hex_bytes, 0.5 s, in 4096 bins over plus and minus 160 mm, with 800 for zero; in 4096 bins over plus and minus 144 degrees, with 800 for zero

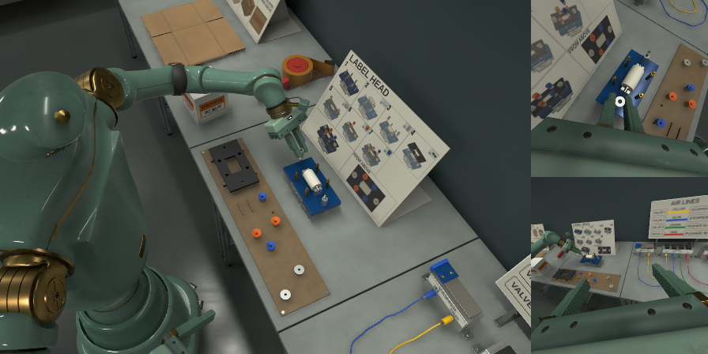R -52 738 211, 66 41 63, 71 -6 -71, 110. L 97 1021 824, 45 79 -42, -69 0 -72, 15. Base. Camera 2000, 0 81 58, 100 0 0

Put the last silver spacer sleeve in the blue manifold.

8008008008008008000007B1803868800800800FFF800800800
